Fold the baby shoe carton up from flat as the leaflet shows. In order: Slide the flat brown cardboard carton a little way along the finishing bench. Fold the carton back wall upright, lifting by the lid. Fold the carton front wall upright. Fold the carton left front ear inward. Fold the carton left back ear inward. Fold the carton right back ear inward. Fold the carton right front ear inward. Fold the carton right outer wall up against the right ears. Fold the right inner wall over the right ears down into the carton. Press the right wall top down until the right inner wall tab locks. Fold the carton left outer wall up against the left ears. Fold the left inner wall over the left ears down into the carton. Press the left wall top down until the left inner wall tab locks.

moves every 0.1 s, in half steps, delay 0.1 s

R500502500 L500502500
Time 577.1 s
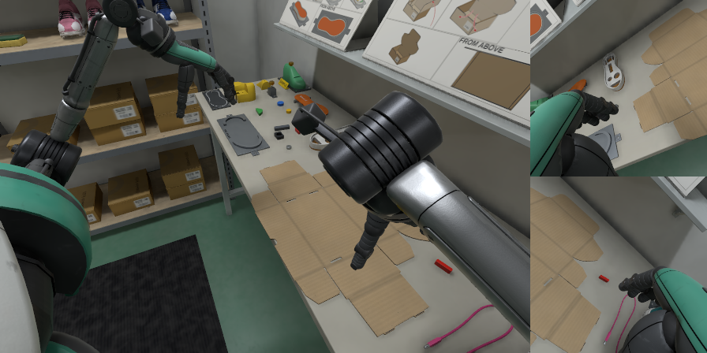C540 R539577308500600501586500551096t515488623i521606624m504606625r487607622l472604602e549548217 L466565390500600501414500450096t515512623i521394624m504394625r487393622l472396602e391578361

B500502499
B499507498
B498516496
B497524494
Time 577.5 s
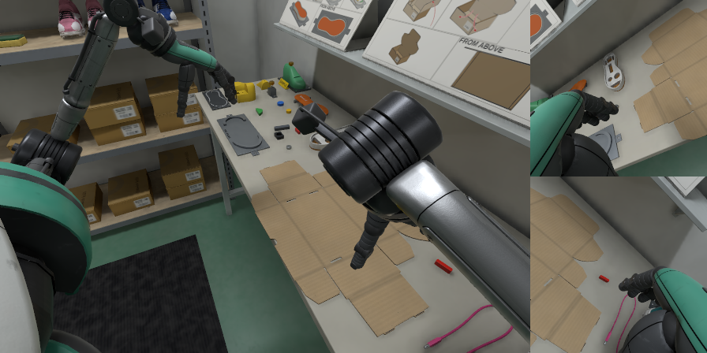C540 R539577309499600501586500550096t515488623i521606624m504606625r487607622l472604602e547548218 L466564391499600501413500450096t515512623i521394624m504394625r487393622l472396602e390578363

B496532492
B495538490
B495544488
B495548487
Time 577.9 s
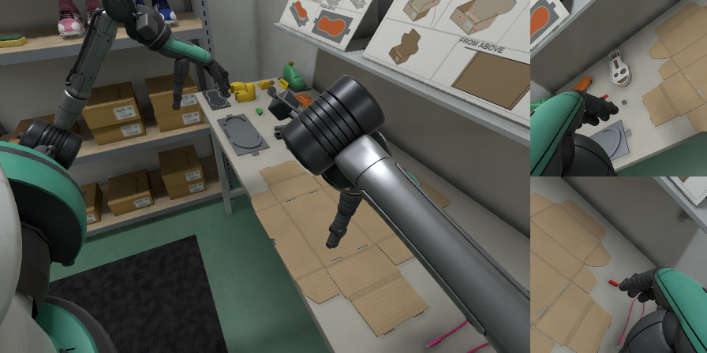C540 R531577319500600501588500548096t515488623i521606624m504606625r487607622l472604602e537548227 L461565403500600501412500452096t515512623i521394624m504394625r487393622l472396602e384578376

B494552486
B493555485
B493556485
B494556485
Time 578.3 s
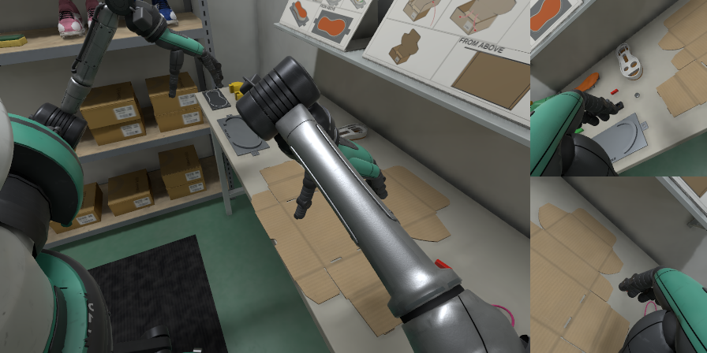C540 R521577332500600501590500544096t515488623i521606624m504606625r487607622l472604602e523548241 L454565419500600501410500456096t515512623i521394624m504394625r487393622l472396602e377578396

B494555486
B494554486
B494550487
B495545487
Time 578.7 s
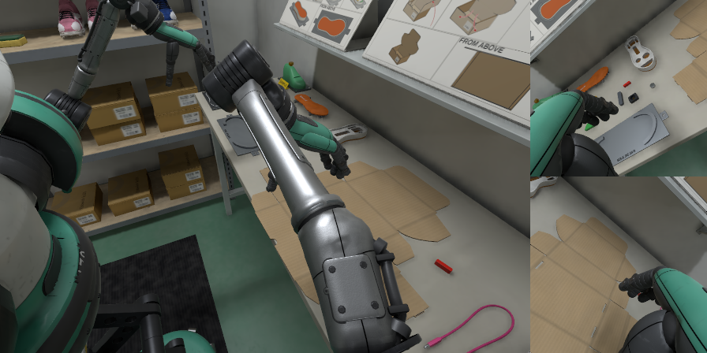C540 R511577347500600501591500541096t515488623i521606624m504606625r487607622l472604602e510548255 L448565437500600501408500460096t515512623i521394624m504394625r487393622l472396602e370578416

B495539489
B496533491
B497526494
B498518495
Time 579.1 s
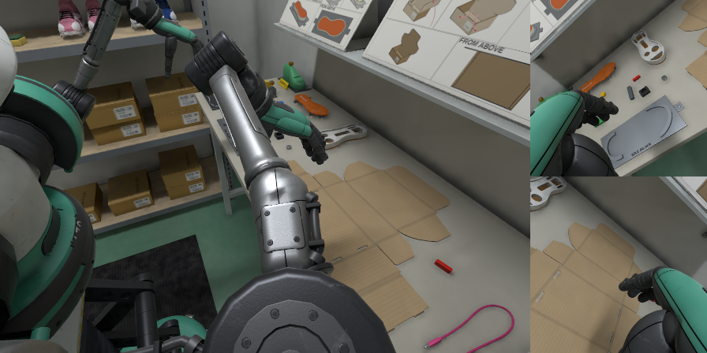C540 R505577356500600500592500538096t515488623i521606624m504606625r487607622l472604602e502548265 L445565448500600501407500462096t515512623i521394624m504394625r487393622l472396602e366578429

B498510497
hold
hold
hold
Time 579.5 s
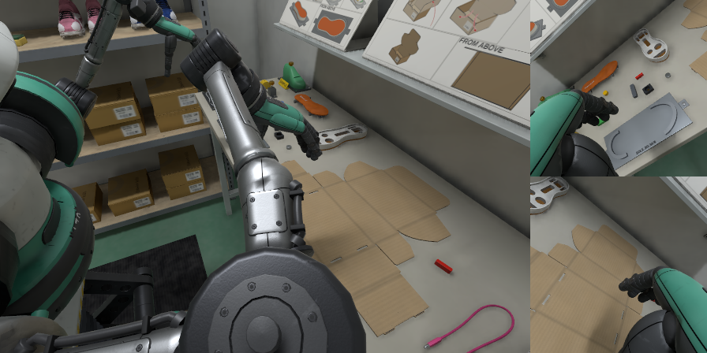C540 R504577358500600501593500538096t515488623i521606624m504606625r487607622l472604602e501548266 L444565449500600501407500463096t515512623i521394624m504394625r487393622l472396602e365578431

hold
hold
hold
hold
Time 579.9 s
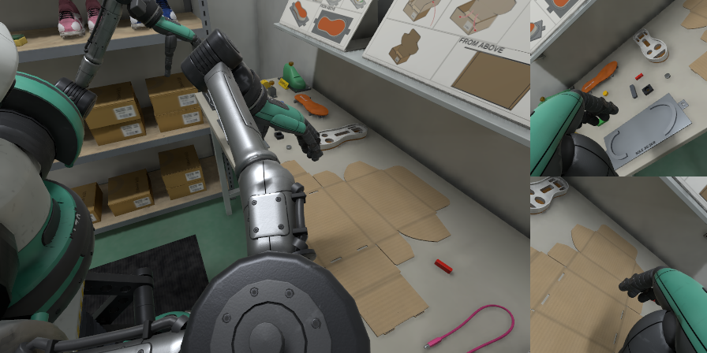C540 R504577358500600501593500538096t515488623i521606624m504606625r487607622l472604602e501548266 L444565449500600501407500463096t515512623i521394624m504394625r487393622l472396602e365578431

hold
hold
R497504501501500503500
R493506505505500507500
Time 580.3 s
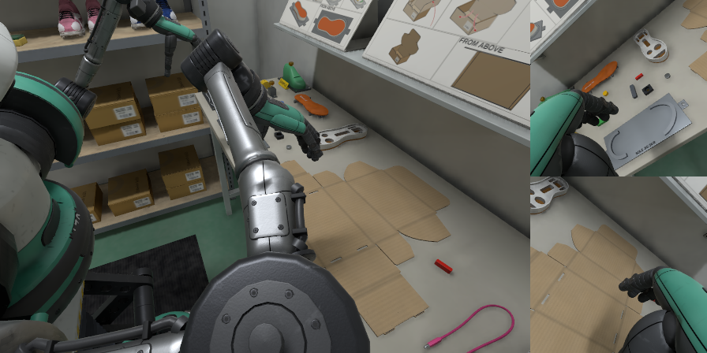C540 R504577358499600501593501538096t515488623i521606624m504606625r487607622l472604602e501549266 L444565449500600501407500463096t515512623i521394624m504394625r487393622l472396602e365578431

R486510511509502513500e501500494
R476514517516504521500e500500496
R466516524521506530500e501504494
R457516528525508539500e502510492
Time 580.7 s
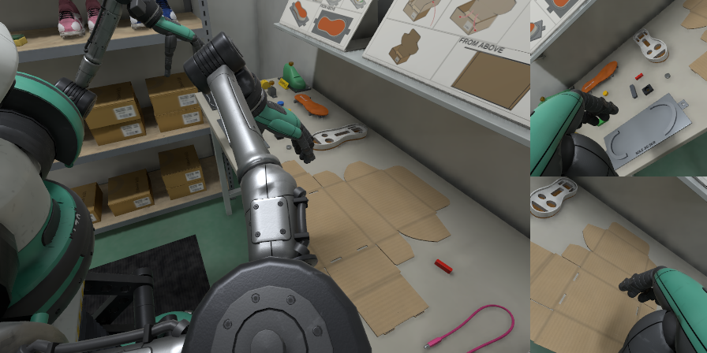C540 R498580362482598513593512536096t515488623i521606624m504606625r487607622l472604602e501549265 L444565449500600501407500463096t515512623i521394624m504394625r487393622l472396602e365578431

R451514532530512548500e502510487
R442508536534516559500e502512483
R434498539537522569500e502514483
R432484540537528578500e502516479
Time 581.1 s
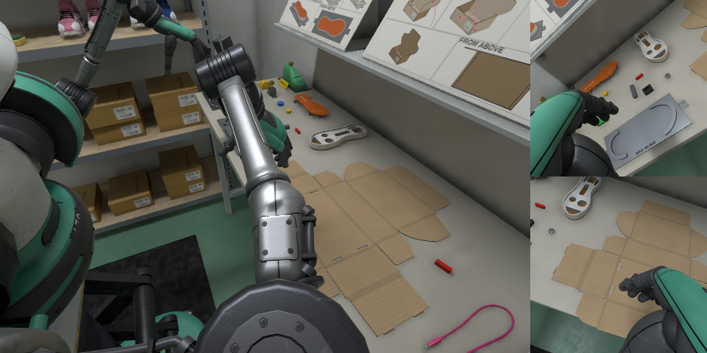C540 R487580370452581535587538532096t515488623i521606624m504606625r487607622l472604602e501552262 L444565449500600501407500463096t515512623i521394624m504394625r487393622l472396602e365578431

R435468542538534590500e502518479
R444448542538540601500e501518476
R459432538534544612500e501522476
R481414535530548621500e500520473
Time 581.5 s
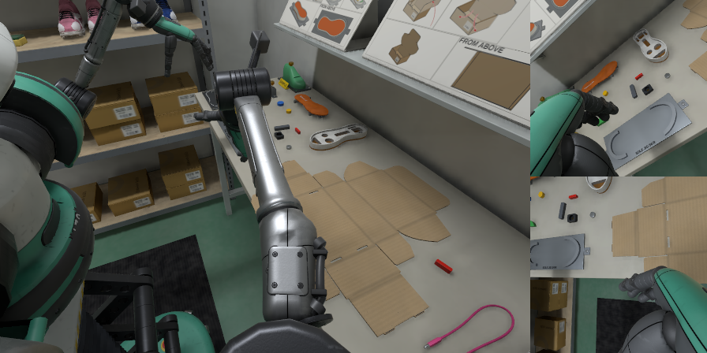C540 R474568379429525565553580528096t515488623i521606624m504606625r487607622l472604602e502556258 L444565449500600501407500463096t515512623i521394624m504394625r487393622l472396602e365578431

R507406530526552633500e499522470
R540404524522556642500e498524468
R573408514520556650500e497524470
R604418502519556656500e495524469
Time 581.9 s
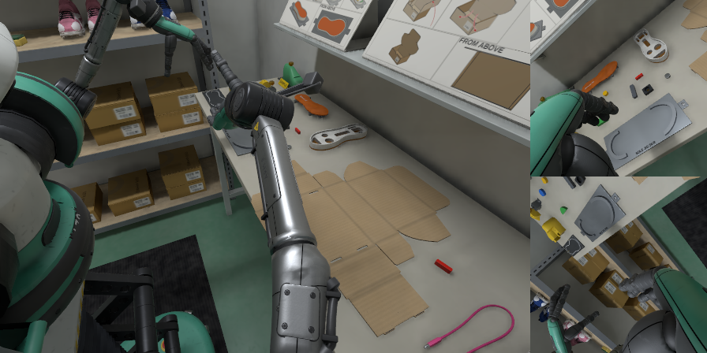C540 R482546385469458585476590536096t515488623i521606624m504606625r487607622l472604602e501560252 L444565449500600501407500463096t515512623i521394624m504394625r487393622l472396602e365579431

R628434489519552663500e494522466
R639452475521550666500
R643474463523546667500
R632492453527542663500
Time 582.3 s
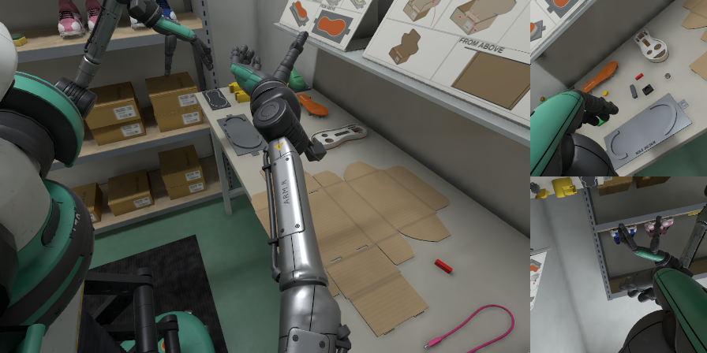C540 R512535381553461575424518563096t515488623i521606624m504606625r487607622l472604602e500563246 L444565449500600501407500463096t515512623i521394624m504394625r487393622l472396602e365578431

R613508446529538659500
R587520445532534654500e495504482
R561528448534532645500e496498485
R536534449532530636500e497498488
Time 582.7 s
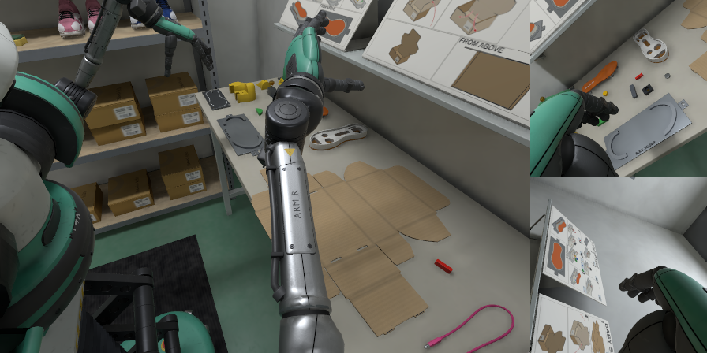C540 R532540369578525557468438571096t515488623i521606624m504606625r487607622l472604602e499565242 L444565449500600501407500463096t515512623i521394624m504394625r487393622l472396602e365578431

R522542446527532627500e496498485
R513550442520534619500e495498487
R510558434511538605500e494496484
R514568422500542591500e494498481
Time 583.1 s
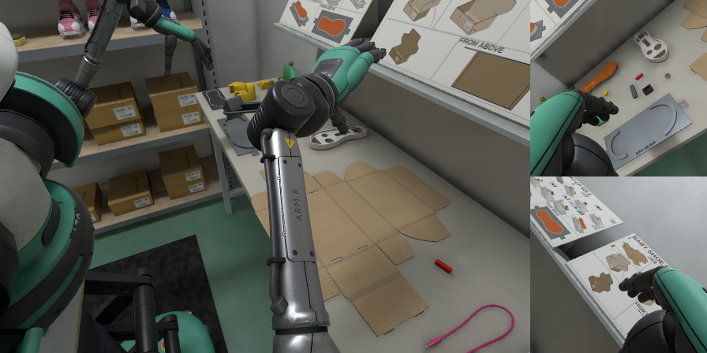C540 R534552357548572549543432559096t515488623i521606624m504606625r487607622l472604602e498565239 L444565449500600501407500463096t515512623i521394624m504394625r487393622l472396602e365578431

R522574410487542576500e494500481
R529574400476538564500e493500479
R533574391468532551500e492502476
R531568386464526542500e490502475
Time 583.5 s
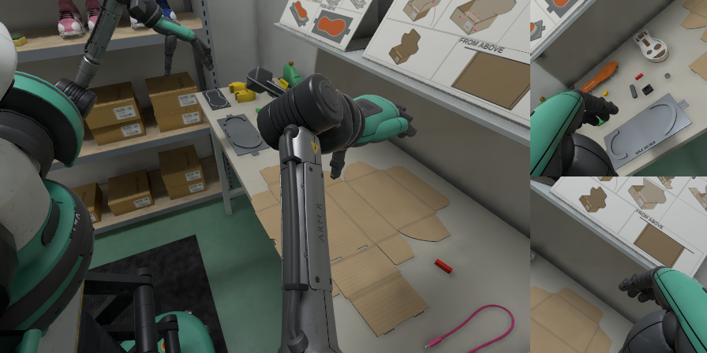C540 R539569334516595526584473547096t515488623i521606624m504606625r487607622l472604602e496566234 L444565449500600501407500463096t515512623i521394624m504394625r487393622l472396602e365578431

R525560390463520535500e490502475
R521550397465514530500e490500480
R514544411470510525500e491502482
R509534427475506519500e492502485
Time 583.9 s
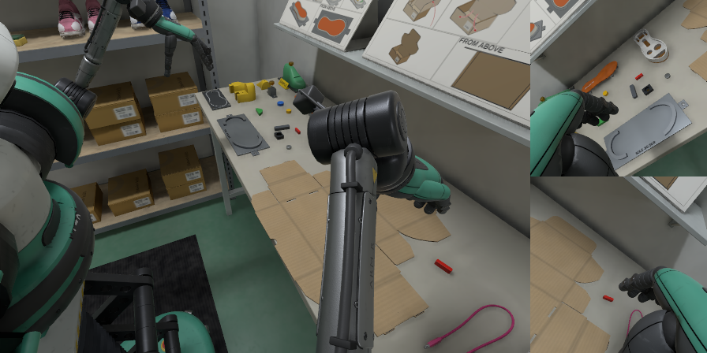C540 R542579314497600503591501542096t515488623i521606624m504606625r487607622l472604602e494567229 L444565449500600501407500463096t515512623i521394624m504394625r487393622l472396602e365578431

R503526444481504515500
R501516461488502512500
R501508480
R501504494
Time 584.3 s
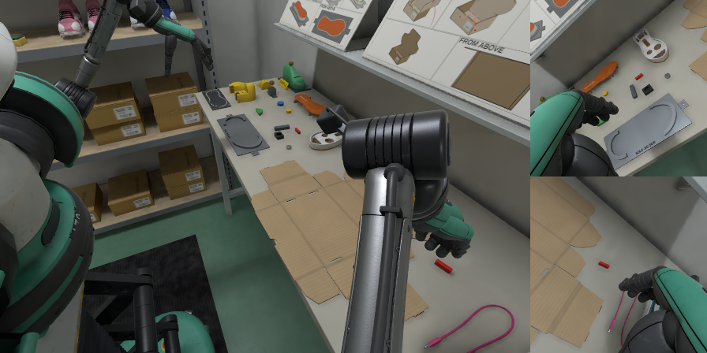C540 R542582307491599496591510541096t515488623i521606624m504606625r487607622l472604602e493567227 L444565449500600501407500463096t515512623i521394624m504394625r487393622l472396602e365578431

hold
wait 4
R498504499
hold
hold
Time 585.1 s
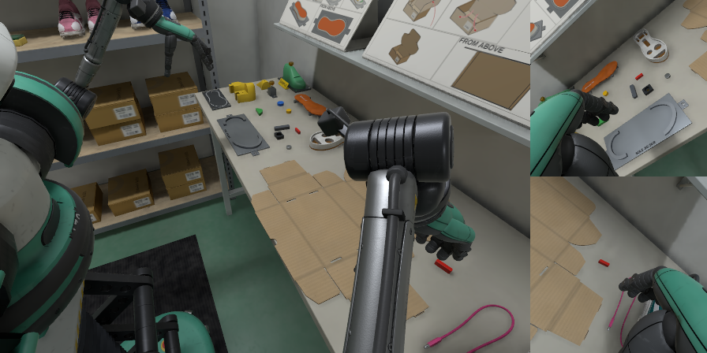C540 R542582307491599496591510541096t515488623i521606624m504606625r487607622l472604602e493567227 L444565449500600501407500463096t515512623i521394624m504394625r487393622l472396602e365578431

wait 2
L503504499
L508508497498500499500
L513512495496498500500e510502503
L520516492493498501500e516506503
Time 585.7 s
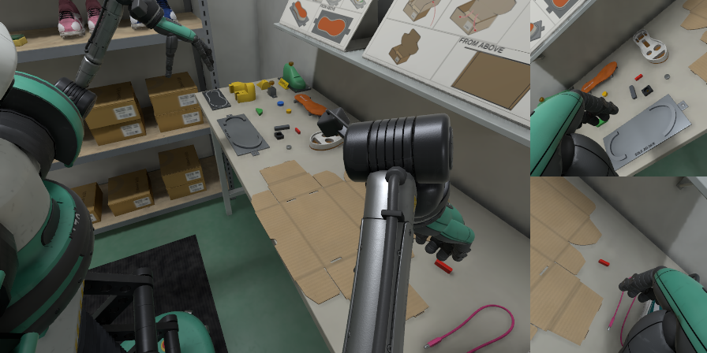C540 R542582307491600496591510541096t515488623i521606624m504606625r487607622l472604602e493567227 L446566448500600499408499462096t515512623i521394624m504394625r487393622l472396602e366579431

L528520489491498500500e522508504
L537524484491498500500e524508505
R500502500 L543526481489498499500e529510505
L548526474489500499500e533508505
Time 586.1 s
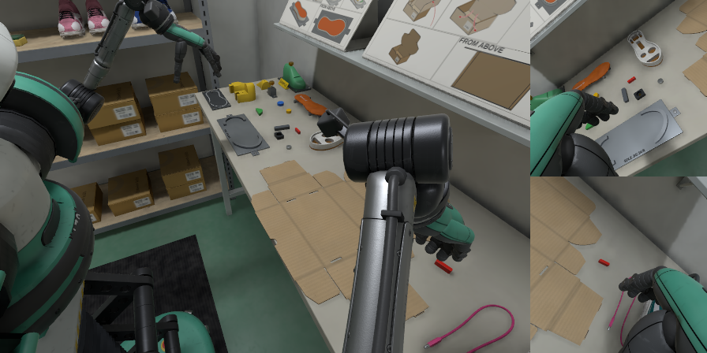C540 R542582307491599496591510541096t515488623i521606624m504606625r487607622l472604602e493567227 L453570446500600493408497461096t515512623i521394624m504394625r487393622l472396602e371581432

L553526468489500499500e538508505
L560526465491500500500e544506506
L562524459490500502500e548502506
L565522454492500503500e551498505
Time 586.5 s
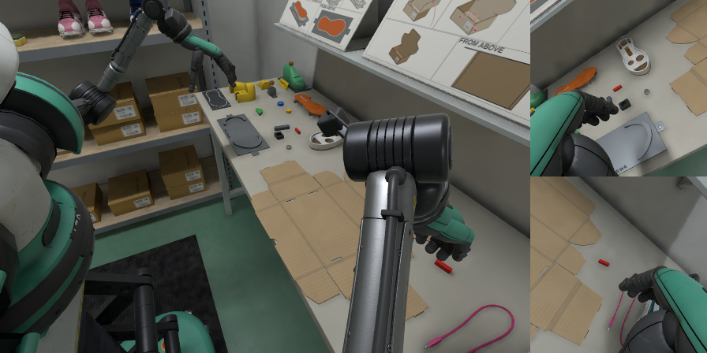C540 R542582307491600496591510541096t515488623i521606624m504606625r487607622l472604602e493567227 L465575438499599486408493461096t515512623i521394624m504394625r487393622l472396602e379582433

L566522447495500502500e551494505
L565520445496502503500e551490505
L563518444498502504500e552486503
R500500500 L559514447503502504500e550480502
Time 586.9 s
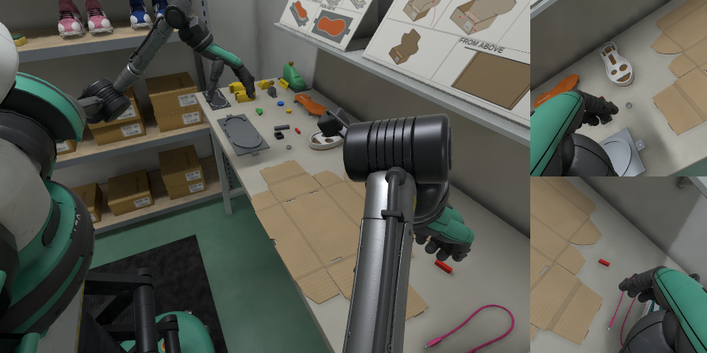C540 R542582307491600496591510541096t515488623i521606624m504606625r487607622l472604602e493567227 L478578428496599483408490462096t515512623i521394624m504394625r487393622l472396602e390580434

L555514447505500504500e548476501
L547514449505500503500e544474501
L542512454505500503500e539472501
L536510462507498504500e536472500
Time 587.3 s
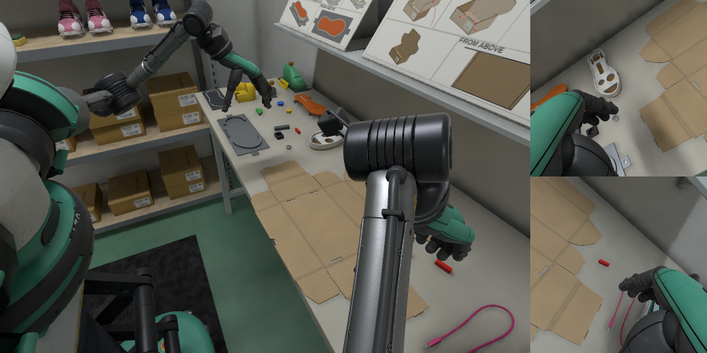C540 R542582307491599496591510541096t515488623i521606624m504606625r487607622l472604602e493567227 L488581418493599487408488462096t515512623i521394624m504394625r487393622l472396602e399575435

L531508468510498503500e531470500
L524508474510498503500e525472499
L519508480508498502500e521478499
L514504485506498501500e516480499
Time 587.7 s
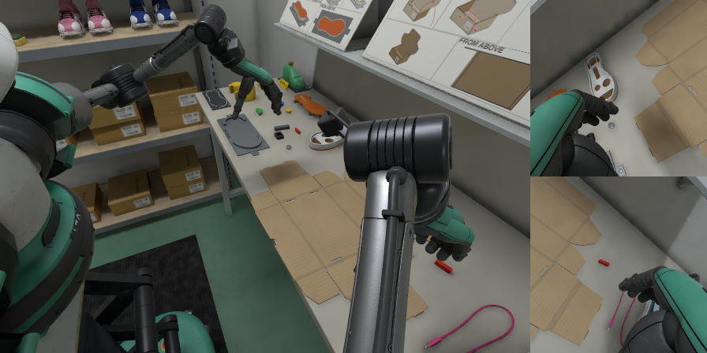C540 R542582307491599496591510541096t515488623i521606624m504606625r487607622l472604602e493567227 L494581413491599493409489460096t515512623i521394624m504394625r487393622l472396602e405570434

L511506487e512484499
L506504492503500499500e507490499
Le503494499
hold
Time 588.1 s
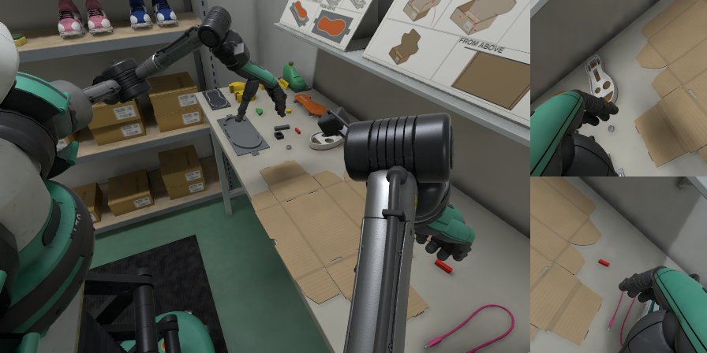C540 R542582307491599496591510541096t515488623i521606624m504606625r487607622l472604602e493567227 L495582411491599496409490459096t515512623i521394624m504394625r487393622l472396602e406568434

hold
hold
L500502500
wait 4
R514534509 L516534503
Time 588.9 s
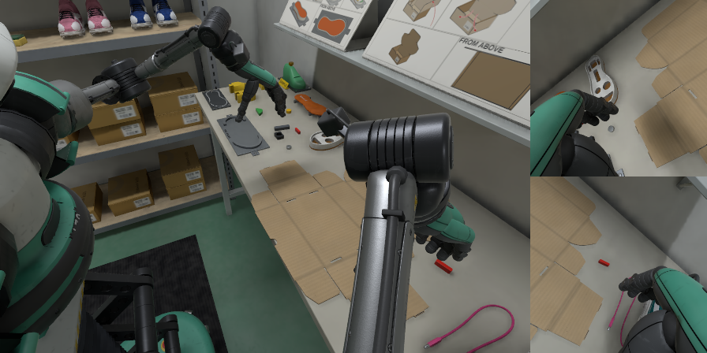C540 R542582307491599496591510541096t515488623i521606624m504606625r487607622l472604602e493567227 L495582411491599495409490459096t515512623i521394624m504394625r487393622l472396602e406568434

R528566520 L532566507
R537586525497500501500 L544586510
R539584526 L545584513
R537582525 L544582510
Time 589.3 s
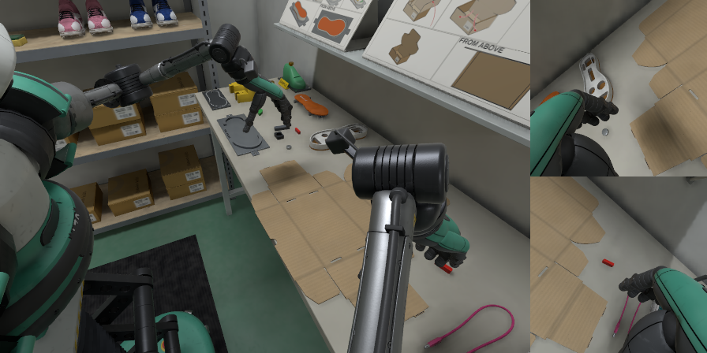C540 R548594310490599495591511541096t515488623i521606624m504606625r487607622l472604602e494572231 L502594413490599495409489459096t515512623i521394624m504394625r487393622l472396602e408573433

R535582524 L542580509
R535580524 L542580509
R533576523 L538578509
R522552515 L526552506
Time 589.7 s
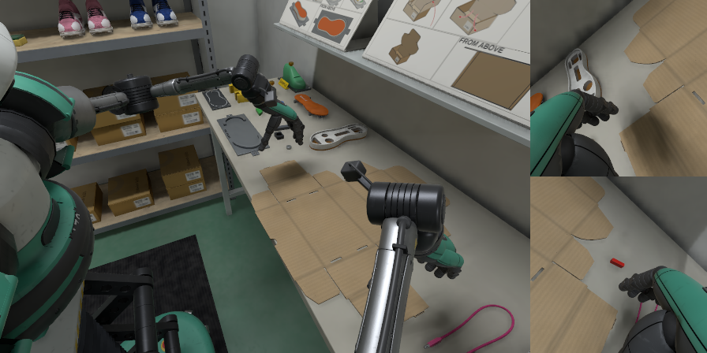C540 R555610315490599495591511540096t515488623i521606624m504606625r487607622l472604602e495578236 L510610415490599496409489459096t515512623i521394624m504394625r487393622l472396602e413579430

hold
hold
R496500498
hold
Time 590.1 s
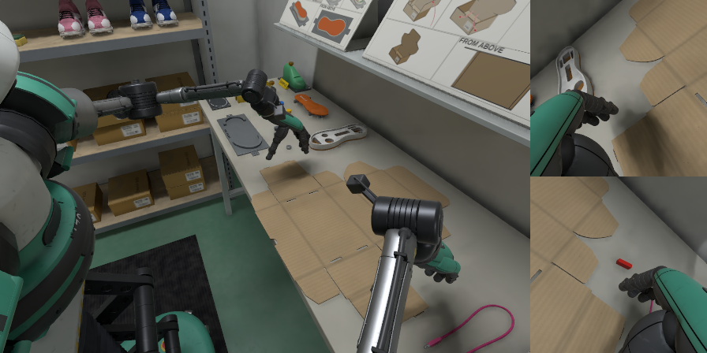C540 R557615317490599495591511540096t515488623i521606624m504606625r487607622l472604602e495579237 L513615415491599496409490459096t515512623i521394624m504394625r487393622l472396602e413580429

R502522501 L501522503e499498502
R505552498 L505558504e496510498
R504568497 L504574506e495518496
R501554498 L500560500
